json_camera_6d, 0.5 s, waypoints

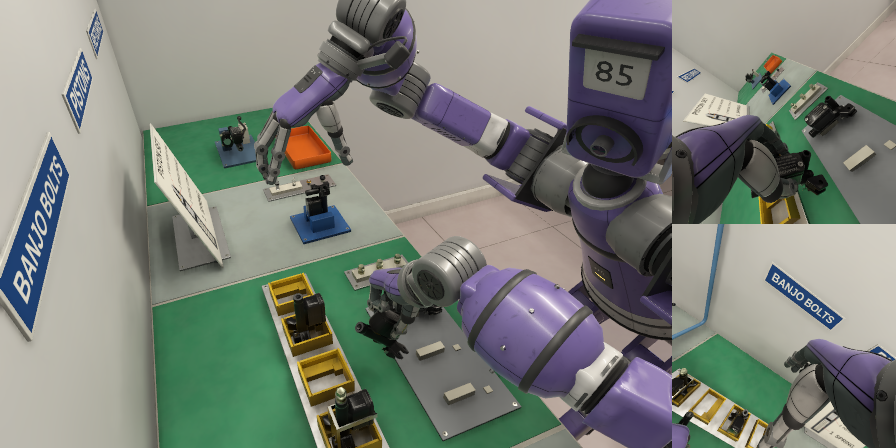R -39 -84 636, 4 80 59, -93 24 -26, 96, tips 15 -12 123, 21 106 124, 4 106 125, -13 107 122. L 89 164 730, -14 84 53, 35 54 -76, 27, tips 16 -25 124, 23 -65 125, 6 -69 125, -10 -42 56. Base. Camera 1491, -4 -80 -59
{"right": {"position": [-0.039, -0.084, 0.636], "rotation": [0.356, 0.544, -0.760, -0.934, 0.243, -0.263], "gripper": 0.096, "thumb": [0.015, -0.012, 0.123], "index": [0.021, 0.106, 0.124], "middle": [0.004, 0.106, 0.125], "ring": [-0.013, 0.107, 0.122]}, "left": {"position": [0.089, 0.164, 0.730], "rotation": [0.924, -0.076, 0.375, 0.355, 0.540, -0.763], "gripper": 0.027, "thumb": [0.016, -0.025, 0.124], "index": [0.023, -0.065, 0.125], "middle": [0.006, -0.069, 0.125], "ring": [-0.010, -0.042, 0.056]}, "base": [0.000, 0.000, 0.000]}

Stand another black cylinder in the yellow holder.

{"right": {"position": [-0.039, -0.084, 0.636], "rotation": [0.356, 0.544, -0.760, -0.934, 0.243, -0.263], "gripper": 0.096, "thumb": [0.015, -0.012, 0.123], "index": [0.021, 0.106, 0.124], "middle": [0.004, 0.106, 0.125], "ring": [-0.013, 0.107, 0.122]}, "left": {"position": [0.052, 0.166, 0.721], "rotation": [0.803, 0.238, 0.546, 0.357, 0.542, -0.761], "gripper": 0.013, "thumb": [0.018, -0.050, 0.116], "index": [0.022, -0.053, 0.121], "middle": [0.005, -0.056, 0.121], "ring": [-0.011, -0.043, 0.055]}, "base": [0.000, 0.000, 0.000]}
